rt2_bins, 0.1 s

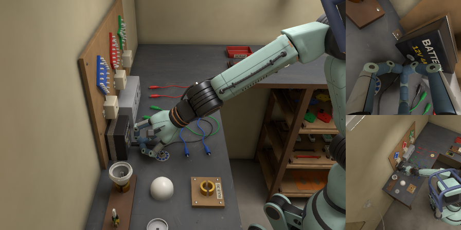R 487 393 876, 59 39 -70, 77 -53 35, 1, tips 0 -10 133, 5 3 130, -8 6 133. Base. Camera 11 798 1452, 52 -60 -60, -76 -65 0

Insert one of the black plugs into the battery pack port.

0 129 129 128 128 128 128 254 128 130 127 126 127 126 130 127 126 128 128 128
